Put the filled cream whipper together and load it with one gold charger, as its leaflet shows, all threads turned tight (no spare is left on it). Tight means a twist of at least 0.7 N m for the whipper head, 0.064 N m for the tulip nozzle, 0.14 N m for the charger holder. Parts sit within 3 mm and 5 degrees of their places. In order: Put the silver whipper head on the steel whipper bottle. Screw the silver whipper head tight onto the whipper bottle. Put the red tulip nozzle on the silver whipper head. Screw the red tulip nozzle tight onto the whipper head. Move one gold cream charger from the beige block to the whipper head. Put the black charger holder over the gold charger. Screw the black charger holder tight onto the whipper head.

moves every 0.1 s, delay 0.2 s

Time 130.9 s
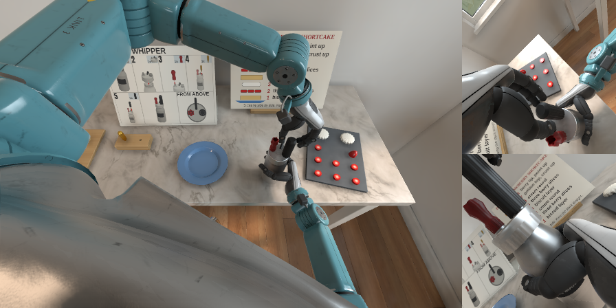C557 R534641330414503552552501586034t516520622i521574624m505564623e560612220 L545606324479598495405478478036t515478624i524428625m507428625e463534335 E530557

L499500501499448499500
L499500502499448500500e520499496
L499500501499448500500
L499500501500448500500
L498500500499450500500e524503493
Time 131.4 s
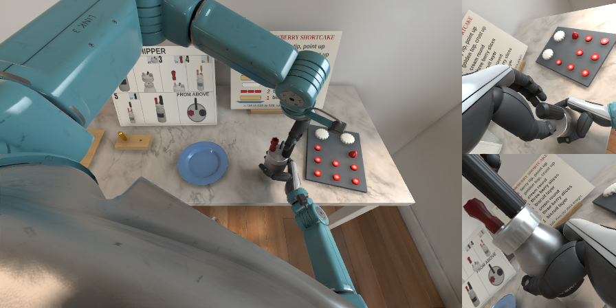C557 R533641330414503552552501586034t516520622i521574624m505564623e560612220 L545606324493598479463478410036t515478624i524428625m507428625e472533334 E530557

Rt504532492i500484497m499487494 L499500500500468500500
L500500500500488500500
L500501499500498500500
L499500500
Lt500499500i500502500m500503500
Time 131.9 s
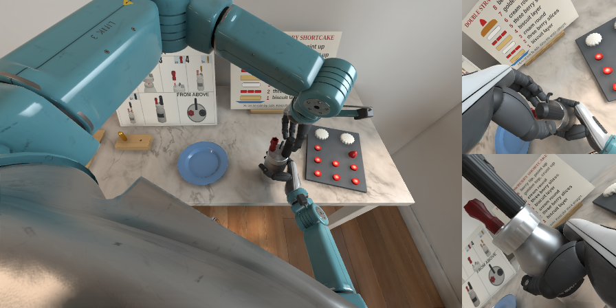C557 R533642330414503552552500586033t516520622i522573623m504563623e560612220 L545606324504597478509477403036t515478624i524428625m507428625e478534332 E530557

L500501501t500496500i500504500m500505500
Li500504500m500505500
Lt500496500i500504500m500506500
Lt500497500i500504500m500501499
Lt500497500i500504500m500500499
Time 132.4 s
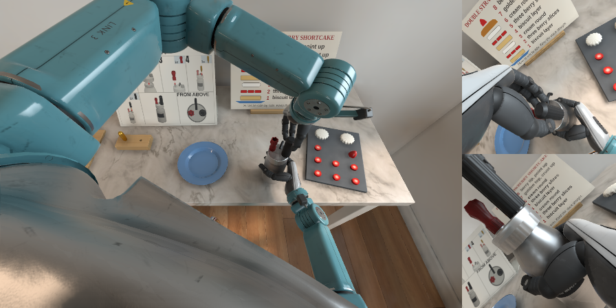C557 R534642330415503552552500586033t516520622i522573623m504563623e560612220 L545606324503597478509478403027t515475624i524432625m507433626e478534332 E530557

Lt500497500i500504500
Lt500497500i500499500
L499501500500501500500t500496500i500499500
L500501500500510500500t500499500i499502500
Rt502532492m501488495 L500500500500522500500t500496499i499506499m499503499
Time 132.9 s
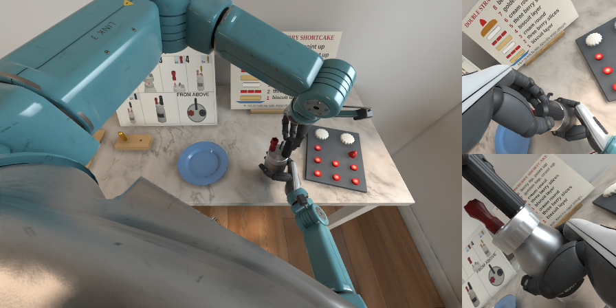C557 R534642330415503552552500585033t516520622i522573623m504563623e560612220 L545606324503597478508478403023t515471624i524434625m507433625e478534332 E530557

L501500500500537500500t500493498i499507498m499504499
L501500500500549500500t500492498e477496506
L501500499501555500500t500490497i499506498m500504499
L501500499501556500500t500489497
L501500499500555500500t500487496i499507498m500505498e483498503
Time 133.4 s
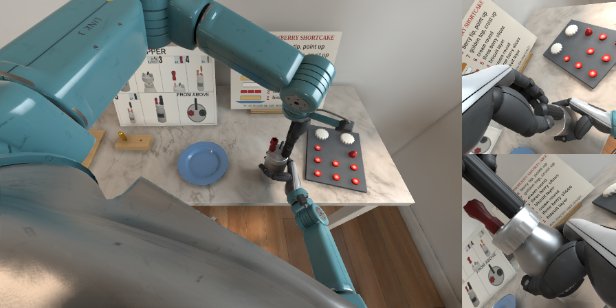C557 R534642330415504552552500585033t516520622i522573623m505563623e560612220 L545607324488598482442478421020t516470624i524436625m506434624e469533334 E530557

L501500499500554500500t500485495i499509498m500506498
L500500499501552500500
L500500499501550500500t500484495m500507498
L500499499500550500500t500487496i499508498m500506498
L499500499500551500500t499490497i499506498m500505498
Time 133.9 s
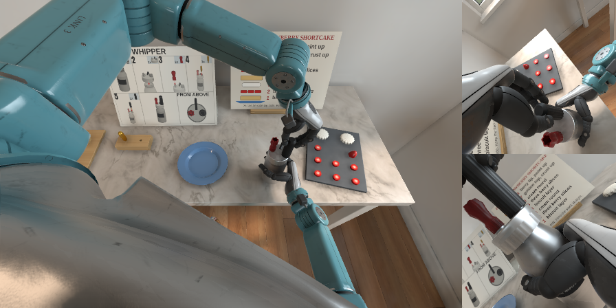C557 R534642330415503552552501585033t516520622i522573623m505563623e560612220 L545607324478598501402478503019t516469624i524437625m506434625e463535335 E530557

L499500499501553500500t499489497
L499499499501555500500t500486496i499507498m500506498e520513496
L499499499501556500500t500484495i499508498
L499500499501556500500m500507498e528506493
L498500499501557500500
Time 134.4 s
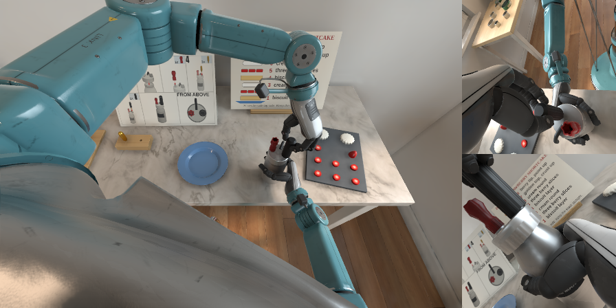C557 R534642330415503552552501586033t516520622i522573623m505563623e560612220 L545607324490598519448479583019t516470624i524437625m506435625e470543334 E530557

L498499500502557501500t500484495i498509497
L498499500502552501500e527497489
L499499500502542500500
L499499501502529500500
L499500501501514501500
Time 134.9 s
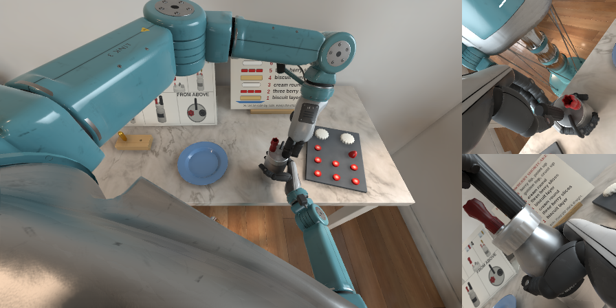C557 R534642330415503552552500585033t515520622i522573623m505564623e559612220 L545607324510597520537478590019t517470624i524437625m506435625e484544329 E530557

Lt497484495
hold
hold
L500499500501508500500t495484495
L500499501501516500500
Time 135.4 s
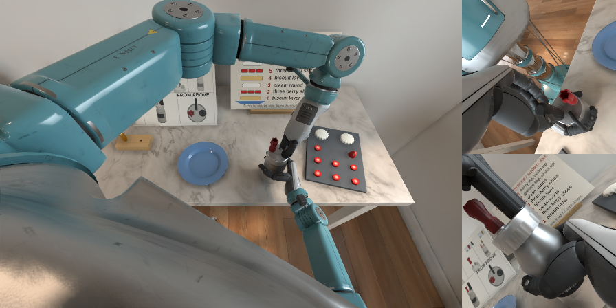C557 R534642330415503552552500585033t516520622i522573623m505564623e560612220 L545607324512597519548478585019t518470624i524437625m506436625e486544329 E530557

L500500501501519500500
L499500500501518500500
L499499500501511500500
Lt493484494
hold
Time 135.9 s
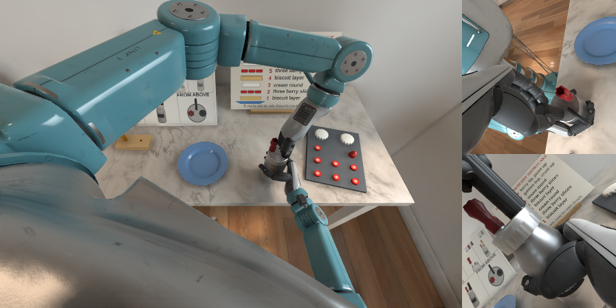C557 R534642330415503552552500585033t516520622i522573623m505564623e559612220 L545607324517597515569477569019t518469624i524436625m505436625e488544328 E530557

hold
hold
Lt492484494
hold
hold
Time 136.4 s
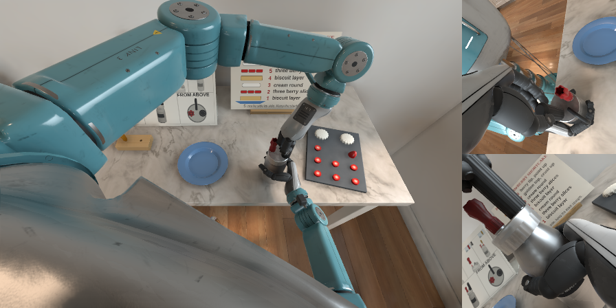C557 R534642330415503552552500585033t516520622i522573623m505564623e559612220 L545607324517597516569477569019t518469624i524436625m505436625e488544328 E530557

L500498500t495492498i500505499m501503499
Lt501500500i500500501m500501500
Lt500501500i500499500m500499500
L500498500t500502500i499499500m500498500
L500499500500501500500t499502500i500498499m500497500
L500499500500501500500t499502500i500498500m500497500
L500494500t498508500i500491499m500492500e502493500
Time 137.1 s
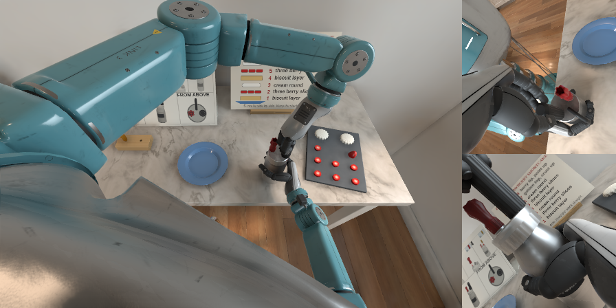C557 R534642330415503552552501585033t516520622i522573623m505564623e560612220 L545606324517597516569477569023t519472624i524434626m505434625e488544328 E530557

L500487500t498511500i500490500m500490500
L500484500t498509500m501492500
L499484500t498505500
L499490500
Lt499501500
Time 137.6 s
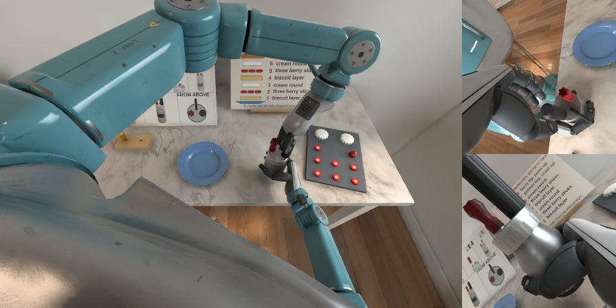C557 R534642330414503552552501586033t516520622i522573623m505564623e560612220 L545601324517597516569477568044t516482624i524424626m506423625e488539328 E530557

hold
hold
hold
hold
hold
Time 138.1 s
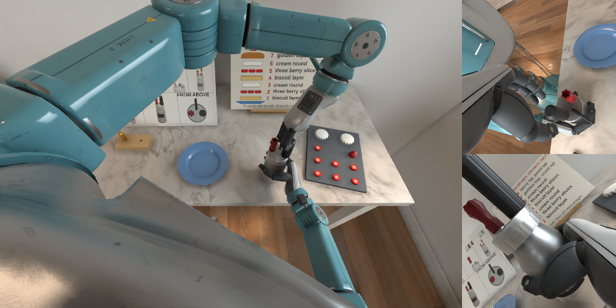C557 R534642330414503552552501586033t516520622i522573623m505564623e560612220 L545599324517597516569477568046t515483624i524423626m506423625e488539328 E530557

hold
hold
R500500500t501517497i499493499m500493497 L490490502t500506500i500495500m500495500
Rt500499500i500499500m500499500e503502498 L478479503t500511500i500489500m500489500
Ri500501500m500501500 L469470504t500511500i500489500m500489500
Rt500499500i500501500m500501500 L465467505e466479511
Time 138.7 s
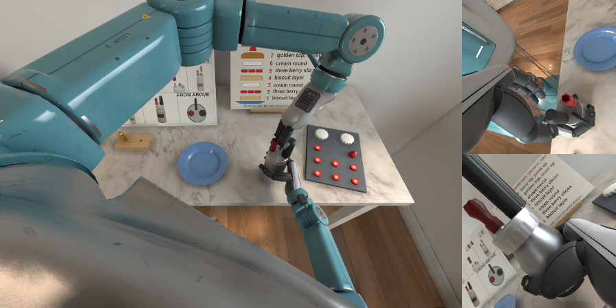C557 R534642330414503552552501586036t516519622i522574623m505564624e560612220 L540595324517597516569477568055t515488624i524418626m506418625e483537330 E530557

R500500500i500501500m500502500 L469470504
Rt500499500i500502500m500502500 L477479502
Rt500492501i500509501m500515500 L488489501t500501500
Rt500484502i500517502m500524501
Rt499478501i499525501m500526501
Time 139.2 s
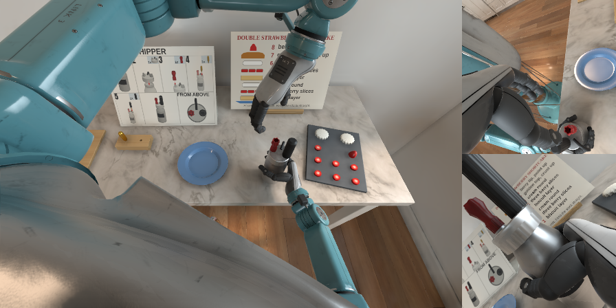C557 R534642330414504552552501586046t516514623i522579623m505570624e561612220 L527582326517597516569476568069t515495624i524411626m506411625e469529334 E530557

Rt500482501i499527497m500522501
Rt500487499i499514498m500518500
R501500499i500502500
R508500495t500497499
R515499491i500496502
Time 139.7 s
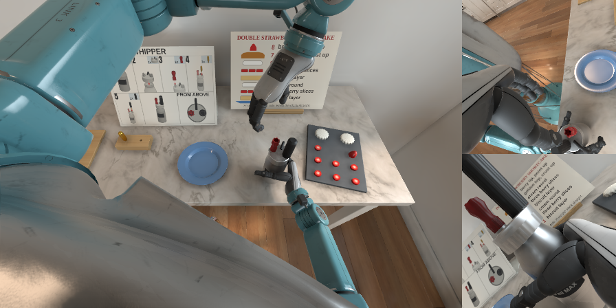C557 R534642330415504552552500586096t515489623i521609623m504605625e561612220 L527582326517597516569477568070t515496624i524411626m506411625e469529334 E530557

R518499489i500498501
R520497488i500499500
R525493485
R530489482
R534483479e532497474
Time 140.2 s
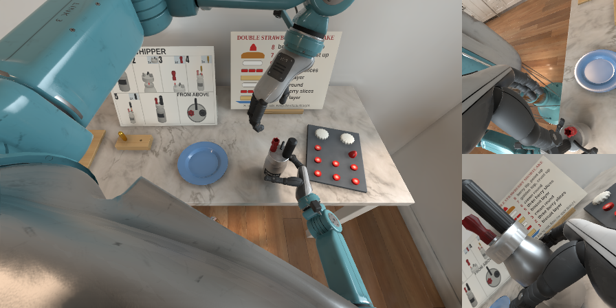C557 R544640324415504552552500585096t515487623i521605624m504606625e568613212 L527582326517597516569477568070t515496624i524411626m506411625e469529334 E530557

R534477479
R527478483
R519483489
R509490494
hold
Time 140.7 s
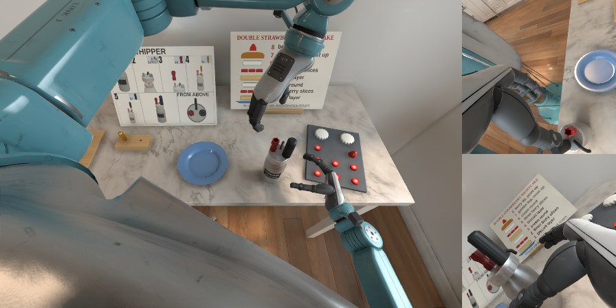C557 R559630314415504552552501586096t515487623i521605624m504606625e583611200 L527582326517597516569477568070t515496624i524411626m506411625e469529334 E530557

R500500500
hold
hold
hold
hold
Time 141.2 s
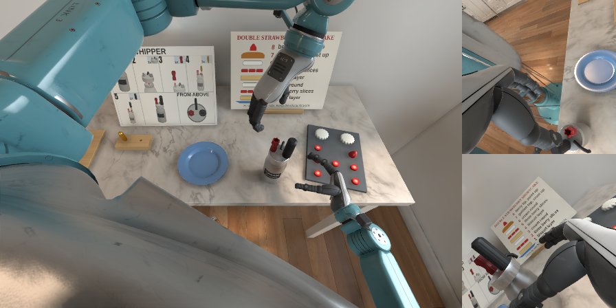C557 R560629314415504552552501586096t515487623i521605624m504606625e583610200 L527582326517597516569477568070t515496624i524411626m506411625e469529334 E530557

hold
hold
hold
hold
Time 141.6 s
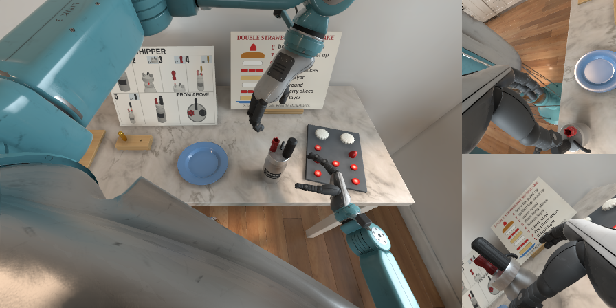C557 R560629314415504552552501586096t515487623i521605624m504606625e583610200 L527582326517597516569477568070t515496624i524411626m506411625e469529334 E530557

hold
hold
hold
hold
hold
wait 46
done
